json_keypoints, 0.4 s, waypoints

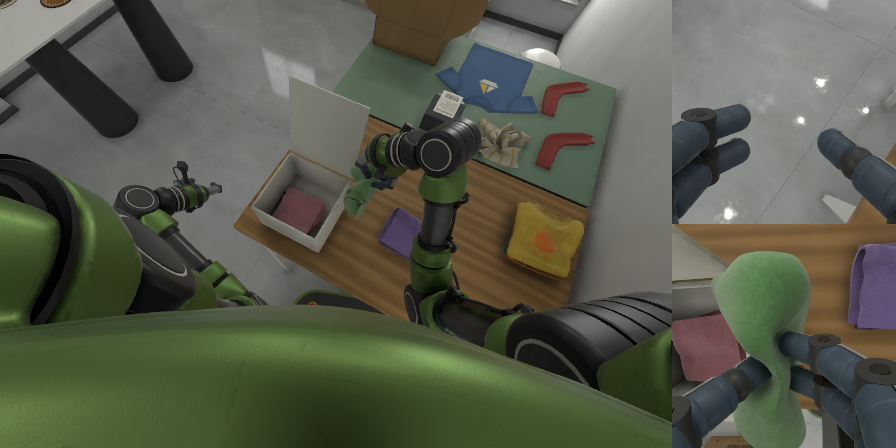R 423 -32 276, 16 11 -98, -31 -94 -16, 3, tips 0 -14 144, 12 5 147, -12 7 146. L 409 458 135, 63 27 -73, 22 -96 -17, 40, tips 0 29 146, 12 -28 146, -12 -28 147. Base. Camera 87 9 821, 35 5 -93, 15 -99 0
{"right": {"points": [404.0, -45.6, 393.3, 426.4, -21.5, 277.3, 419.4, -42.9, 273.7], "thumb": [0.0, -13.9, 144.3], "index": [11.5, 5.3, 146.8], "middle": [-11.5, 6.7, 146.3]}, "left": {"points": [334.0, 424.9, 222.3, 415.8, 428.7, 129.6, 402.6, 486.5, 139.9], "thumb": [0.0, 29.2, 145.6], "index": [11.5, -28.2, 146.3], "middle": [-11.5, -27.9, 146.6]}, "base": [0.0, 0.0, 0.000]}

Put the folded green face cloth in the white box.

{"right": {"points": [401.8, 108.6, 406.7, 413.6, 130.6, 288.9, 407.1, 111.6, 286.5], "thumb": [0.0, 16.6, 126.9], "index": [11.5, -19.8, 131.7], "middle": [-11.5, -17.4, 132.9]}, "left": {"points": [333.9, 425.2, 222.1, 415.8, 429.1, 129.4, 402.6, 486.8, 139.6], "thumb": [0.0, 28.8, 145.6], "index": [11.5, -27.8, 146.3], "middle": [-11.5, -27.5, 146.5]}, "base": [0.1, 0.0, 0.000]}
